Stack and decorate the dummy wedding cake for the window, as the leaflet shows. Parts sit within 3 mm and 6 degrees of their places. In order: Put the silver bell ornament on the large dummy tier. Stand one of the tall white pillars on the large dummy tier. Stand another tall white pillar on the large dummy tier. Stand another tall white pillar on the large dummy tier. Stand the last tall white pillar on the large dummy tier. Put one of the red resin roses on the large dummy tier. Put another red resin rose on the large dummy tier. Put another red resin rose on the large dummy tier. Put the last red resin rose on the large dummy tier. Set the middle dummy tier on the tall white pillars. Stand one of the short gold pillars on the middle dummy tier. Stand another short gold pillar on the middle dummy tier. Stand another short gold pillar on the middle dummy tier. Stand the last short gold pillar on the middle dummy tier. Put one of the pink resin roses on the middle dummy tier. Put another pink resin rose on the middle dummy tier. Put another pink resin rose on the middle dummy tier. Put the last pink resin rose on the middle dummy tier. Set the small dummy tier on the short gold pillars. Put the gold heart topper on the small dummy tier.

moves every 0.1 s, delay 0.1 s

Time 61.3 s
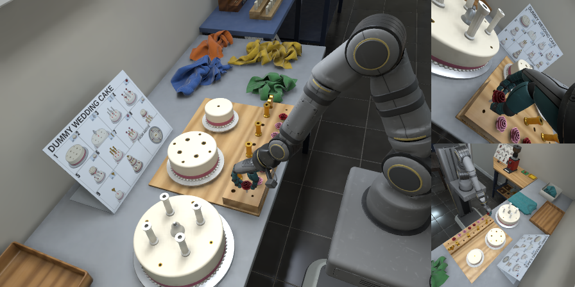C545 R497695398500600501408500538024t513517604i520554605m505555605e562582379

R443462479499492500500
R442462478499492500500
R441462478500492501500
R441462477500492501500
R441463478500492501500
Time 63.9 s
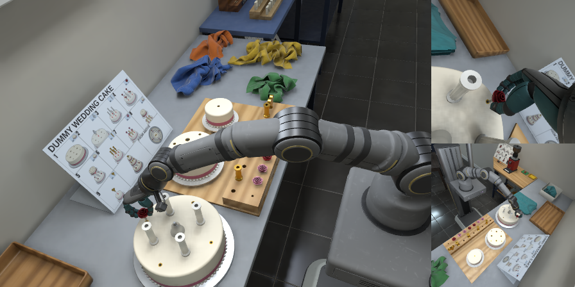C545 R428691376499600501400499508024t513518604i520554605m506555605e526615363

R500506500
R500507500
R500511501
R500515501
R500517501
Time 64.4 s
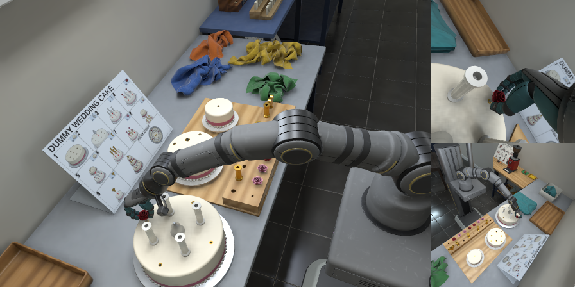C545 R428695376498600503400498508024t513518604i520554605m506555605e525616363

R500516501
R501511500
R501506501
hold
hold
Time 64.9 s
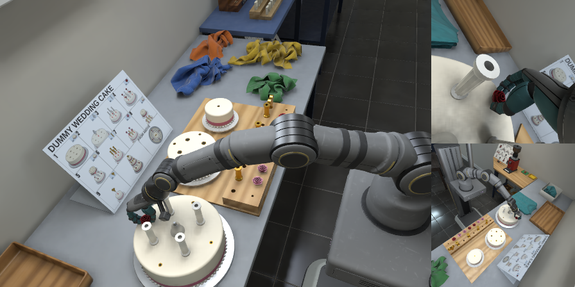C545 R428699376498600503400498508025t513517604i520554605m505555606e525619363

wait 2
Rt500507499i500498500m499496499
Rt500499500i500499500m500499500
R500499501i500501500m500501500
Rt500499500i500502500m500502500
Rt500499500i500503500m500503500
R500496500t500498500i500503500m500503500
R500483500t500494500i500508500m500508500
R502466501t500499500i500504500m500504500
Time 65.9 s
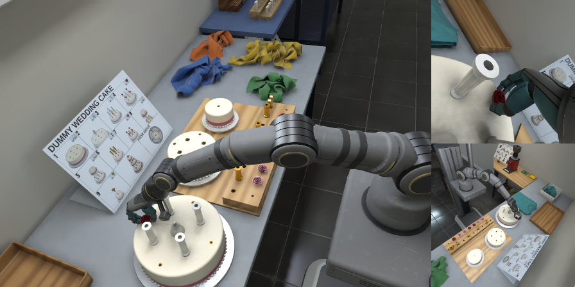C545 R428699376498600503400498508030t513515604i520557605m505558606e525619363

R507449505500501500500t500497500i500506500m500506500
R515439510500503500500t499500500i500504500
R525439518500505500500t500501500
R535447525499508500500t500501500
R546467533499511500500
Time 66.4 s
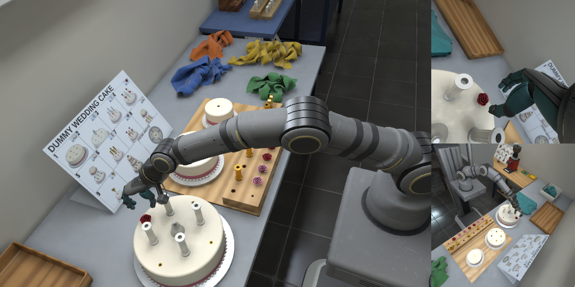C545 R431681378498600503401497510040t513512604i520565605m506565606e530606362

R554486539499513499500
R558503542499514499500
R560512543499514499500
R560516543500514499500
R560518544500515499500
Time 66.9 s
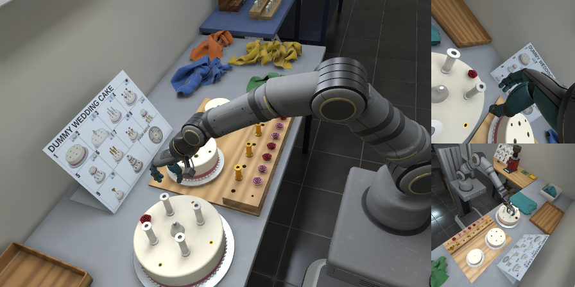C545 R452674392498600502404498527040t513513604i520566605m506566606e544590364

R560518544500515499500
R560518543499515499500
R560518543499514500500
R560518543499514500500
R560518544500514499500
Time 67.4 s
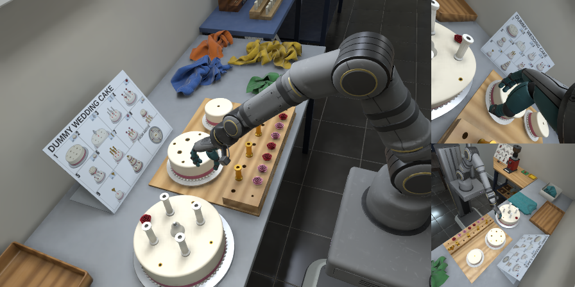C545 R479682410498600501412498547040t513513604i520566605m505566606e556583373

R560518544500514499500
R560518543500515499500
R560518543499515500500
R558522542499514500500
R555527540499513500500
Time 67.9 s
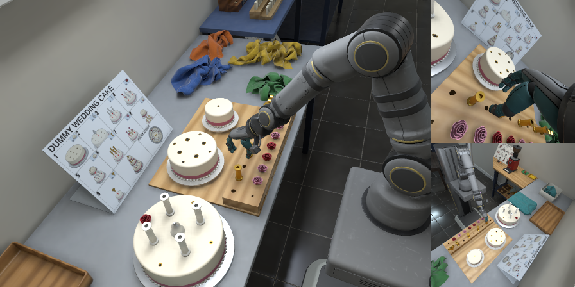C545 R501689425499600501422499563040t513513604i520566605m505566606e564581381

R546536534500511500500e513515540
R535543525500509500500e505522542
R522543516
R511538508t500502500i500498500m500498500
R505528504t500505500m500497499
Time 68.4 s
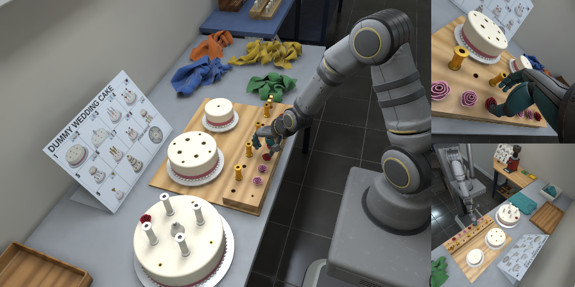C545 R519705437499600500432499573040t513513604i520566605m505566606e569589399

R502519501t500502500m500498500
hold
hold
hold
hold
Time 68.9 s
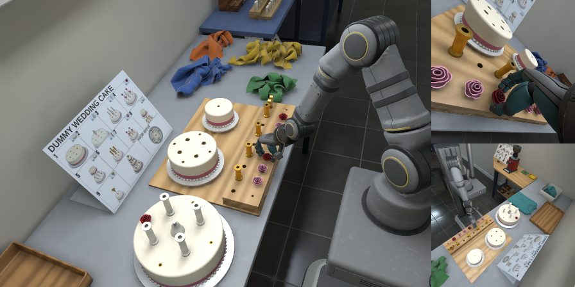C545 R520711437499600501432499574036t513515605i520564605m505564606e567593402

Rt500502500i500497500m500496500
Rt500505500i500495500m500494500
Ri500495500m500494500
Rt500504500i500495500m500494500
Rt500499500i500494500m500499500
Ri500494500
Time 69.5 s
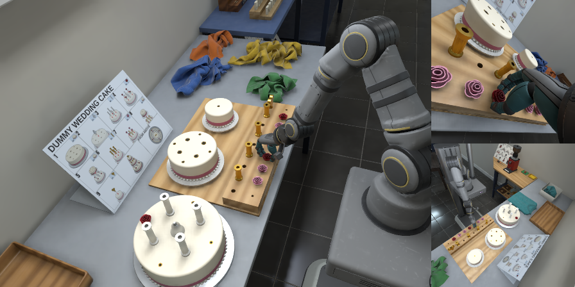C545 R520711437499600501432499574027t513518605i520558606m505557606e567593402

Rt500505499i500499499m500497498
Rt501511498i499498499m500494498
R500498500
R500485500t501510498i499496499
R498470499t500510498i499495499
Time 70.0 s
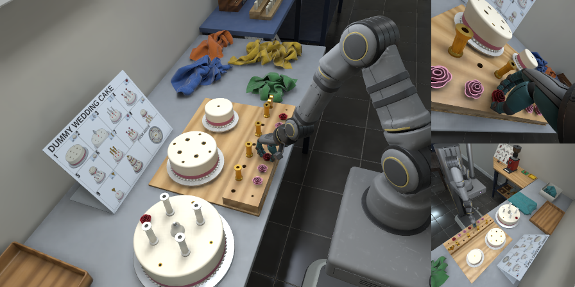C545 R520711437499600501432499574025t513519604i520557605m506557605e567593402

R492456491500498500500m500494498
R484450479500494500500t500511498
R474452467500491500500
R467459457500488499500
R462466451499486499500m499494498
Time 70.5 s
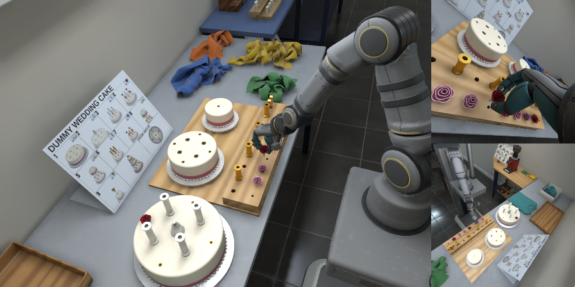C545 R516695432499600501429499570025t513519604i520557605m506556605e570583389

R459470447499485500500
R458472447499484500500t501512497
R458473446500484500500i499494498
R458473446500484500500m500493498
R458473445500484500500
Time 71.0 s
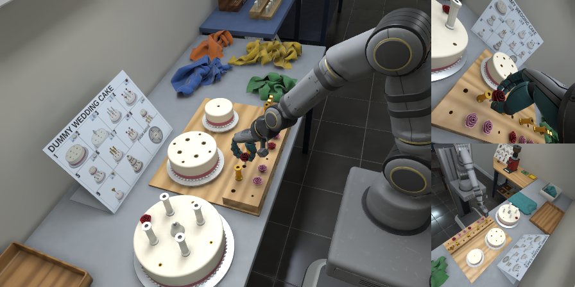C545 R500683413500600501416500555024t513520604i520557605m505556605e567578373

R458472445500484500500
R458473445500484500500
R458473445500485500500
R458473445500485500500
R458475445500484500500
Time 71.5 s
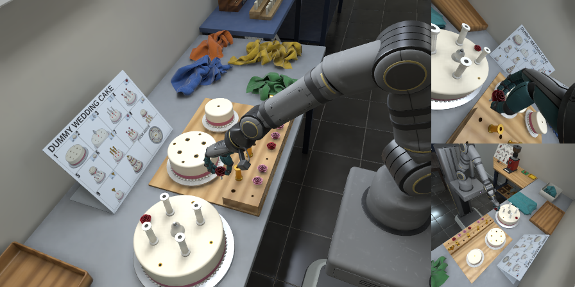C545 R482672392500600501407500536024t513519604i520556605m505556605e565577361

R458479445500484500500
R457489445499484501500
R457499444499484501500
R457509444499484501500
R457516445500484500500t500514497e464524485
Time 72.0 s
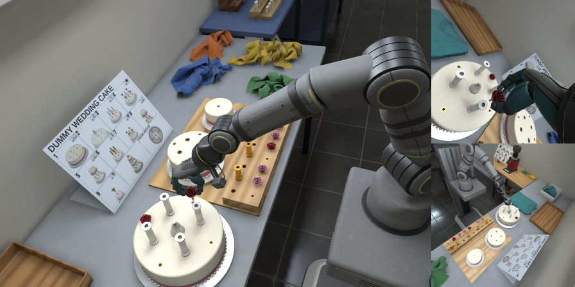C545 R464666370500600501401500515024t513519604i520556605m505556605e558580356

R459523447500484500500
R461530449500485500500
R467537457499487501500
R473541466499490501500
R481540477499493501500
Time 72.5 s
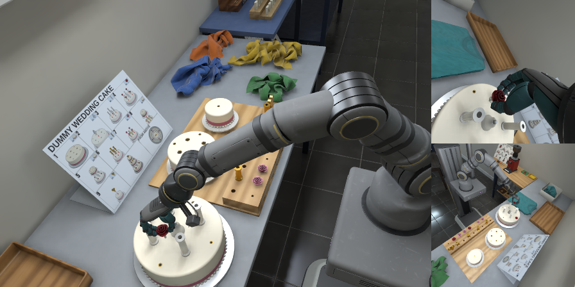C545 R447675350500600501400501493024t513520604i520557605m505556606e543591351

R488535485
R493526493
R497519497
R499512500500499501500
R500508501
